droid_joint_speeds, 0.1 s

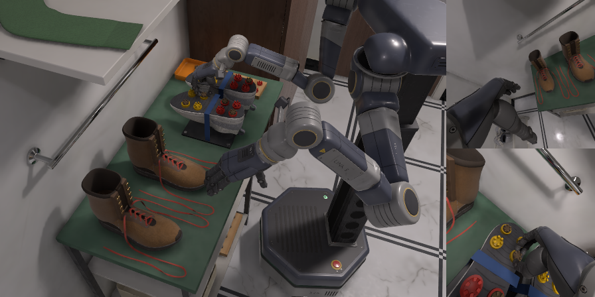R joints -65 34 69 96 -36 -70 4, 520 -133 171, 0 -1 -100, 97 -26 0, 16, tips 15 31 124, 24 62 125, 6 61 125, -10 43 56, -22 42 51. L joints 89 70 -51 105 75 -95 3, 403 441 411, 0 0 -100, -100 0 0, 96, tips 15 12 123, 21 -106 124, 4 -106 125, -13 -107 122, -28 -104 102. Torso joints 708. Base. Camera 426 972 1144, 1 -65 -76, -100 -3 1

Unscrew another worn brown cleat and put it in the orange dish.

[0.73, -0.17, -0.29, 0.01, 1.50, -0.43, -2.04, 0.99, 0.000, 0.000, 0.000, 0.000, 0.000, 0.000, 0.000, 0.000, 0.000, 0.000, 0.000, 0.000, 0.000, 0.000, 0.000, 0.00, 0.00, 0.00, 0.00, 0.00, 0.00, 0.00, 0.00, 0.000, 0.000, 0.000, 0.000, 0.000, 0.000, 0.000, 0.000, 0.000, 0.000, 0.000, 0.000, 0.000, 0.000, 0.000, 0.000, 0.000, 0.000, 0.00]
